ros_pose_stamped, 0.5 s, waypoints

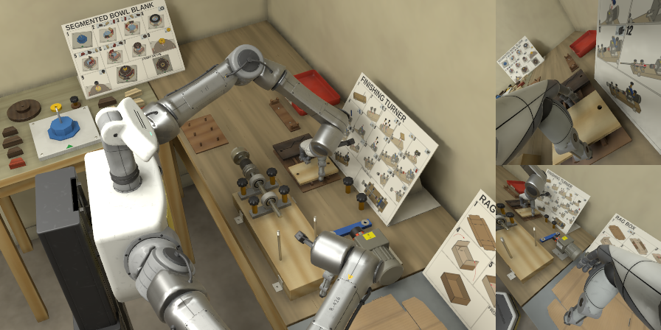R 478 -264 247, -22 12 -97, 89 44 -15, 89, tips 10 -2 134, 25 103 136, 6 104 135, -12 104 131. L 634 352 30, 0 2 -100, 14 -99 -2, 88, tips 10 1 134, 26 -103 136, 6 -103 136, -11 -44 72. Base. Camera 127 -1173 1492, 14 73 -66, 96 -26 -9
right_pose: {position: {x: 0.4776, y: -0.2641, z: 0.2471}, orientation: {x: -0.531, y: -0.838, z: 0.008, w: 0.124}}
right_gripper: {position: 0.0891}
right_thumb: {thumb_x: 0.0101, thumb_y: -0.0015, thumb_z: 0.1339}
right_index: {index_x: 0.0248, index_y: 0.1034, index_z: 0.1356}
right_middle: {middle_x: 0.0062, middle_y: 0.1041, middle_z: 0.1354}
right_ring: {ring_x: -0.0117, ring_y: 0.1042, ring_z: 0.1312}
left_pose: {position: {x: 0.6338, y: 0.3525, z: 0.0303}, orientation: {x: -0.998, y: -0.070, z: 0.001, w: 0.008}}
left_gripper: {position: 0.0879}
left_thumb: {thumb_x: 0.0101, thumb_y: 0.0011, thumb_z: 0.1337}
left_index: {index_x: 0.0255, index_y: -0.1028, index_z: 0.1358}
left_middle: {middle_x: 0.0064, middle_y: -0.1031, middle_z: 0.1355}
left_ring: {ring_x: -0.0111, ring_y: -0.0437, ring_z: 0.0715}
base: {forward: 0.0000, left: 0.0000, turn_left: 0.000}

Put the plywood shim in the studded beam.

right_pose: {position: {x: 0.4775, y: -0.2641, z: 0.2473}, orientation: {x: -0.531, y: -0.838, z: 0.008, w: 0.124}}
right_gripper: {position: 0.0890}
right_thumb: {thumb_x: 0.0102, thumb_y: -0.0023, thumb_z: 0.1338}
right_index: {index_x: 0.0248, index_y: 0.1039, index_z: 0.1356}
right_middle: {middle_x: 0.0062, middle_y: 0.1046, middle_z: 0.1354}
right_ring: {ring_x: -0.0116, ring_y: 0.1045, ring_z: 0.1311}
left_pose: {position: {x: 0.6337, y: 0.3524, z: 0.0305}, orientation: {x: -0.998, y: -0.070, z: 0.001, w: 0.009}}
left_gripper: {position: 0.0688}
left_thumb: {thumb_x: 0.0124, thumb_y: -0.0378, thumb_z: 0.1312}
left_index: {index_x: 0.0244, index_y: -0.0847, index_z: 0.1368}
left_middle: {middle_x: 0.0066, middle_y: -0.0838, middle_z: 0.1335}
left_ring: {ring_x: -0.0110, ring_y: -0.0437, ring_z: 0.0660}
base: {forward: -0.0001, left: 0.0000, turn_left: 0.000}
